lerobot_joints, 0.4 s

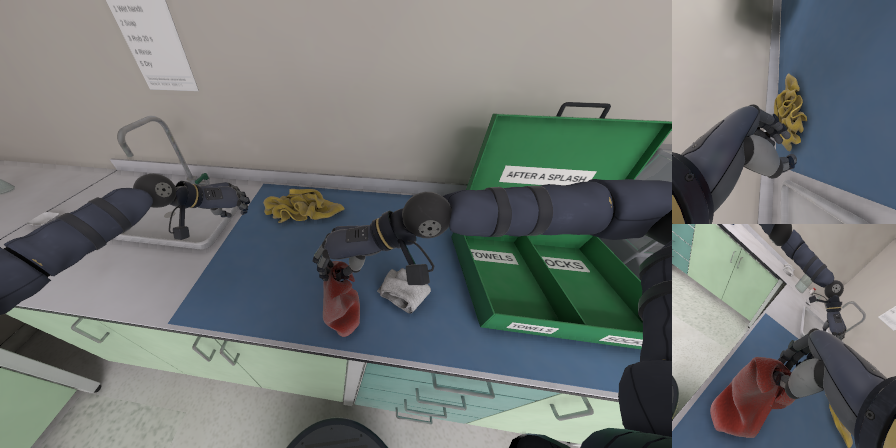R joints 102 50 -107 127 97 -29 -6, 400 -29 1082, 4 23 -97, 20 95 24, 8, tips 16 37 122, 21 61 125, 4 61 126, -13 56 122, -27 57 109. L joints 75 50 -77 79 99 -41 -63, 688 247 1035, 50 6 -86, -28 95 -10, 26, tips 15 -26 125, 21 -67 125, 4 -67 125, -12 -68 121, -28 -70 109. Torso joints 761. Base. Head -6 43. Camera 132 -8 1477, 73 -7 -68, -10 -100 0
{"right_j1.pos": 102.5, "right_j2.pos": 50.5, "right_j3.pos": -107.1, "right_j4.pos": 127.5, "right_j5.pos": 96.7, "right_j6.pos": -28.8, "right_j7.pos": -5.8, "right_grip.pos": 9, "right_thumb_x.pos": 16.5, "right_thumb_y.pos": 37.4, "right_thumb_z.pos": 122.4, "right_index_x.pos": 20.8, "right_index_y.pos": 60.6, "right_index_z.pos": 125.1, "right_middle_x.pos": 3.5, "right_middle_y.pos": 60.8, "right_middle_z.pos": 125.5, "right_ring_x.pos": -12.5, "right_ring_y.pos": 55.6, "right_ring_z.pos": 122.1, "right_little_x.pos": -27.2, "right_little_y.pos": 56.8, "right_little_z.pos": 109.2, "left_j1.pos": 75.1, "left_j2.pos": 50.3, "left_j3.pos": -77.3, "left_j4.pos": 78.8, "left_j5.pos": 98.9, "left_j6.pos": -40.6, "left_j7.pos": -63.5, "left_grip.pos": 27, "left_thumb_x.pos": 15.2, "left_thumb_y.pos": -26.5, "left_thumb_z.pos": 124.5, "left_index_x.pos": 21.1, "left_index_y.pos": -67.1, "left_index_z.pos": 125.2, "left_middle_x.pos": 4.0, "left_middle_y.pos": -67.4, "left_middle_z.pos": 124.8, "left_ring_x.pos": -12.1, "left_ring_y.pos": -67.7, "left_ring_z.pos": 121.2, "left_little_x.pos": -28.0, "left_little_y.pos": -69.9, "left_little_z.pos": 109.2, "t1.pos": 760.6, "forward.pos": 0.0, "left.pos": 0.0, "turn_left.pos": 0.0, "pan.pos": -5.7, "tilt.pos": 43.0}

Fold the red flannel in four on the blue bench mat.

{"right_j1.pos": 96.4, "right_j2.pos": 37.1, "right_j3.pos": -109.9, "right_j4.pos": 120.9, "right_j5.pos": 76.5, "right_j6.pos": -23.2, "right_j7.pos": 12.3, "right_grip.pos": 0, "right_thumb_x.pos": 17.4, "right_thumb_y.pos": 52.7, "right_thumb_z.pos": 116.5, "right_index_x.pos": 20.4, "right_index_y.pos": 49.3, "right_index_z.pos": 121.0, "right_middle_x.pos": 3.9, "right_middle_y.pos": 54.5, "right_middle_z.pos": 123.0, "right_ring_x.pos": -12.5, "right_ring_y.pos": 55.2, "right_ring_z.pos": 122.0, "right_little_x.pos": -27.1, "right_little_y.pos": 56.7, "right_little_z.pos": 109.2, "left_j1.pos": 75.1, "left_j2.pos": 50.3, "left_j3.pos": -77.3, "left_j4.pos": 78.8, "left_j5.pos": 98.9, "left_j6.pos": -40.6, "left_j7.pos": -63.6, "left_grip.pos": 27, "left_thumb_x.pos": 15.1, "left_thumb_y.pos": -26.5, "left_thumb_z.pos": 123.8, "left_index_x.pos": 21.1, "left_index_y.pos": -66.6, "left_index_z.pos": 124.5, "left_middle_x.pos": 3.9, "left_middle_y.pos": -67.3, "left_middle_z.pos": 124.8, "left_ring_x.pos": -12.1, "left_ring_y.pos": -68.5, "left_ring_z.pos": 121.3, "left_little_x.pos": -27.8, "left_little_y.pos": -70.5, "left_little_z.pos": 109.2, "t1.pos": 761.2, "forward.pos": 0.0, "left.pos": 0.0, "turn_left.pos": 0.0, "pan.pos": -5.7, "tilt.pos": 43.0}
